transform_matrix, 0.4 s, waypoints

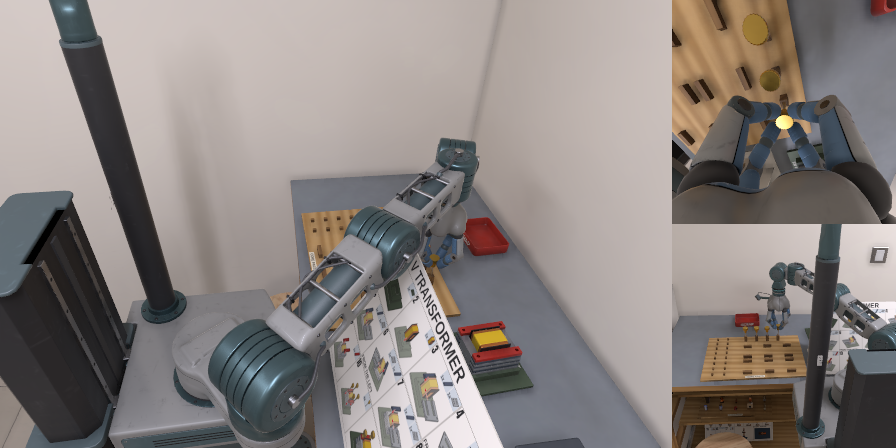R 541 219 95, 0 0 -100, 51 -86 0, 20, tips 0 -19 157, 20 0 157, 0 20 157, -20 0 157. Base. Camera 186 -508 764, 13 79 -60, 99 -15 2
matrix: 0.862 0.507 -0.003 0.541 0.507 -0.862 -0.003 0.219 -0.004 0.000 -1.000 0.095; gripper: 0.020; thumb: 0.000 -0.019 0.157; index: 0.020 0.000 0.157; middle: 0.000 0.020 0.157; ring: -0.020 0.000 0.157
base: 0.000 0.000 0.000

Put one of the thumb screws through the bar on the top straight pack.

matrix: 0.862 0.506 -0.003 0.541 0.506 -0.863 -0.002 0.218 -0.004 0.000 -1.000 0.126; gripper: 0.006; thumb: 0.000 -0.014 0.154; index: 0.013 0.000 0.153; middle: 0.000 0.012 0.153; ring: -0.012 0.000 0.153
